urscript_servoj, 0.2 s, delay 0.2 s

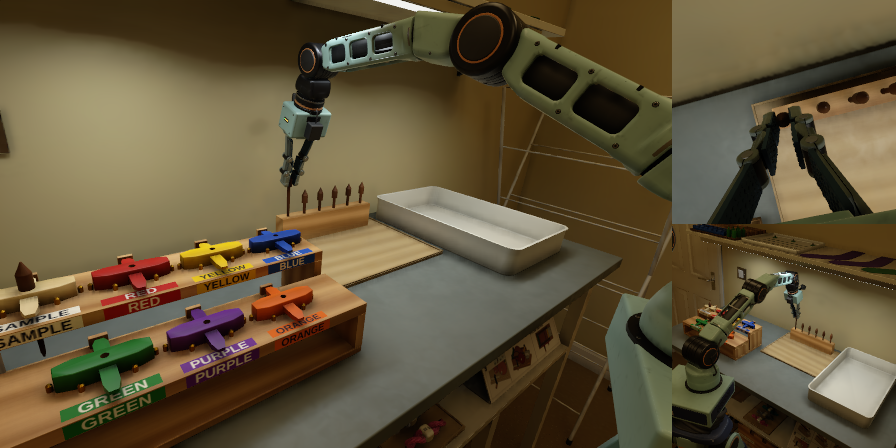R joints 19 59 9 41 -11 61 9, 771 -214 183, 32 -12 -94, -35 -94 0, 15. Torso joints 386. Base. Camera 224 499 409, 46 -81 -36, -85 -52 7
servoj([0.3297, 1.0215, 0.1646, 0.7223, -0.1953, 1.0575, 0.1572])
rq_move(228)
set_torso([0.386])
set_base([0.000, 0.000, 0.0000])

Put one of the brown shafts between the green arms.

servoj([0.3184, 0.8987, 0.1606, 0.8686, -0.1913, 1.0368, 0.1878])
rq_move(255)
